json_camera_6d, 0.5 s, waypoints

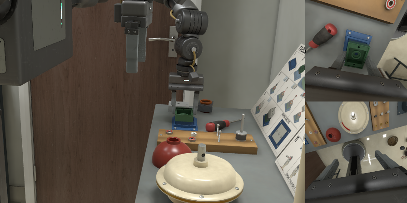R -33 -83 801, -4 96 29, -11 28 -95, 110. L 104 28 1289, -4 96 29, -100 -5 4, 58. Base. Camera 444, 4 -96 -29
{"right": {"position": [-0.033, -0.083, 0.801], "rotation": [0.993, 0.067, -0.093, -0.108, 0.280, -0.954], "gripper": 0.110}, "left": {"position": [0.104, 0.028, 1.289], "rotation": [-0.053, 0.290, -0.956, -0.998, -0.052, 0.039], "gripper": 0.058}, "base": [0.000, 0.000, 0.000]}

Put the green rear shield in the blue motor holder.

{"right": {"position": [-0.033, -0.083, 0.801], "rotation": [0.993, 0.067, -0.093, -0.108, 0.280, -0.954], "gripper": 0.110}, "left": {"position": [0.107, 0.040, 1.291], "rotation": [-0.087, 0.281, -0.956, -0.995, -0.066, 0.071], "gripper": 0.048}, "base": [0.000, 0.000, 0.001]}
